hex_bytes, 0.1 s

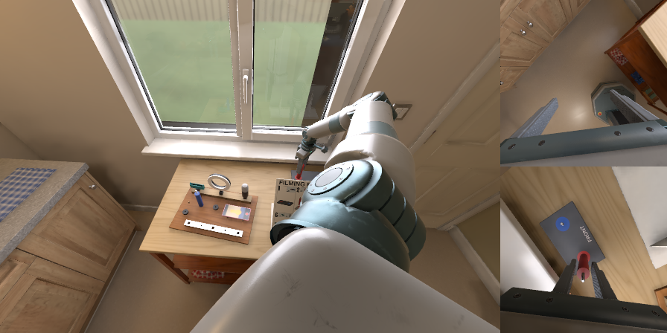R 295 782 712, 0 100 1, -69 1 -72, 37. L -528 614 -82, 0 100 0, 63 0 78, 128. Base. Head -51 47. Camera 1670, 0 73 68, 100 0 0

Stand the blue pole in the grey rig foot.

7E482A6AD7EE8147C6B69800800800800800800000800800800800800
